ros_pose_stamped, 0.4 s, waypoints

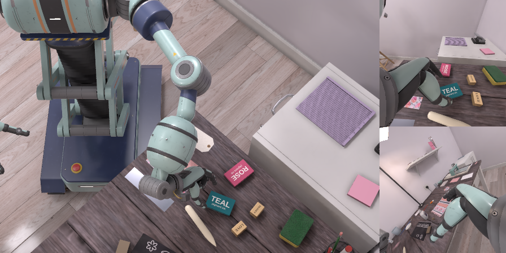R 541 -72 270, 42 82 -38, 89 -46 -1, 96, tips 15 -12 123, 21 106 124, 4 106 125, -13 107 122. L 604 454 99, 26 47 -84, 91 -41 6, 42, tips 15 -8 125, 14 -86 125, 6 -43 74, -10 -41 66. Camera 1125 413 1597, -44 -1 -90, 0 100 -1
right_pose: {position: {x: 0.5414, y: -0.0724, z: 0.2703}, orientation: {x: -0.710, y: -0.431, z: -0.474, w: 0.293}}
right_gripper: {position: 0.0960}
right_thumb: {thumb_x: 0.0149, thumb_y: -0.0120, thumb_z: 0.1231}
right_index: {index_x: 0.0211, index_y: 0.1056, index_z: 0.1242}
right_middle: {middle_x: 0.0039, middle_y: 0.1063, middle_z: 0.1253}
right_ring: {ring_x: -0.0125, ring_y: 0.1067, ring_z: 0.1216}
left_pose: {position: {x: 0.6038, y: 0.4544, z: 0.0993}, orientation: {x: -0.800, y: -0.529, z: -0.251, w: 0.130}}
left_gripper: {position: 0.0422}
left_thumb: {thumb_x: 0.0153, thumb_y: -0.0076, thumb_z: 0.1246}
left_index: {index_x: 0.0144, index_y: -0.0861, index_z: 0.1254}
left_middle: {middle_x: 0.0061, middle_y: -0.0435, middle_z: 0.0739}
left_ring: {ring_x: -0.0099, ring_y: -0.0405, ring_z: 0.0658}

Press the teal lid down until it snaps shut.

right_pose: {position: {x: 0.5420, y: -0.0727, z: 0.2696}, orientation: {x: -0.710, y: -0.431, z: -0.474, w: 0.293}}
left_pose: {position: {x: 0.5853, y: 0.4438, z: 0.1150}, orientation: {x: -0.808, y: -0.525, z: -0.226, w: 0.144}}
left_gripper: {position: 0.0421}
left_thumb: {thumb_x: 0.0154, thumb_y: -0.0074, thumb_z: 0.1246}
left_index: {index_x: 0.0145, index_y: -0.0859, index_z: 0.1255}
left_middle: {middle_x: 0.0061, middle_y: -0.0435, middle_z: 0.0740}
left_ring: {ring_x: -0.0099, ring_y: -0.0405, ring_z: 0.0659}
